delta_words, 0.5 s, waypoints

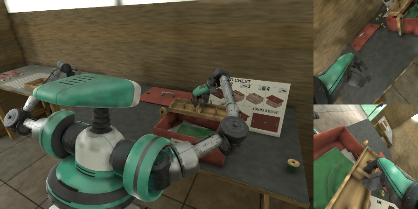R 207 508 923, 10 98 17, -90 2 43, 10, tips 15 37 124, 24 62 125, 6 61 125, -10 43 56, -22 42 51. L -394 446 998, 0 100 0, -70 0 -72, 8, tips 15 -30 124, 15 -63 126, 6 -43 74, -10 -40 66, -22 -39 59. Base. Camera 1499, -3 47 88, 100 6 0

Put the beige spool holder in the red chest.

R down 39 near 3 tipaway 1 close 10t501512496i499494498m500494497r500500500l500500500 L right 0 close 1t500499500i500500500m500500499r500500500l500500500 B500500500
